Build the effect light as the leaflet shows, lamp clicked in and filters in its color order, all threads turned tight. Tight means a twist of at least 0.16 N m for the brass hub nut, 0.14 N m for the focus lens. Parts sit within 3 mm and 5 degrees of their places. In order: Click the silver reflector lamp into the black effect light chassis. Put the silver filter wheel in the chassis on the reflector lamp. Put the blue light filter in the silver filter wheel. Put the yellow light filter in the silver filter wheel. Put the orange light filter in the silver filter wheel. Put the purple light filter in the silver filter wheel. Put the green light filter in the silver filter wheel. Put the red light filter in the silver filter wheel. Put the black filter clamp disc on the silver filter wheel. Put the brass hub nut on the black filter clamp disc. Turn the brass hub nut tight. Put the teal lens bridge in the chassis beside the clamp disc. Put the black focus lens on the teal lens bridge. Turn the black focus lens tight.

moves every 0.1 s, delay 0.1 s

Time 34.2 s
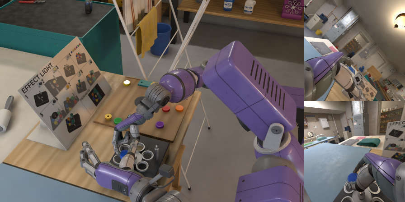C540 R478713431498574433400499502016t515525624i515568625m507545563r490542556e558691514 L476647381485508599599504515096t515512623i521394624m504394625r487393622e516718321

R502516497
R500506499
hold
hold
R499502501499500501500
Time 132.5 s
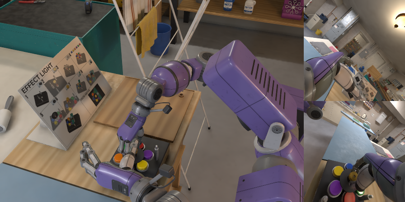C540 R484716438501600500424501434023t515528624i524566625m507565624r490540561e552676508 L476647381485508599599504515096t515512623i521394624m504394625r487393622e516718320

R500500499500554500500r500501497
R500500499500554500500e484477472
R500500499500555500500i499497500
R499500499500555500500r500501499
R499500499501555499500e477487455
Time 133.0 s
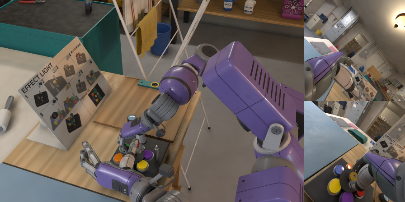C540 R484716438501600499403501523023t515527624i524566625m507565624r490541557e547664498 L476647381485508599599504515096t515512623i521394624m504394625r487393622e516718320

R499500500501555499500
R500500500501554499500e481493452
R500501500501556499500
R499500499501555499500t505509498m499497499r500501500
R499501499501542499500t503504500i500499500m500499500e488509466
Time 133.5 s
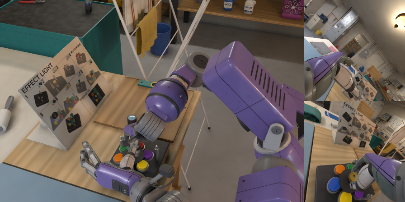C540 R484715438500600499463501593023t512527624i524565625m507565624r490542556e537660476 L476647381485508598599504515096t515512623i521394624m504394625r487393622e516718320

R500501499500526499500t501500500i500501500m500501500r500499500
R501500500500503499500t500499500r500499500
R501500500500484499500t499498500i500503500m500501500e506489508
R501500500500465500500t499497500i500503500m500502500e513478520
R501500500499452500500t500496500i500504500m500503500
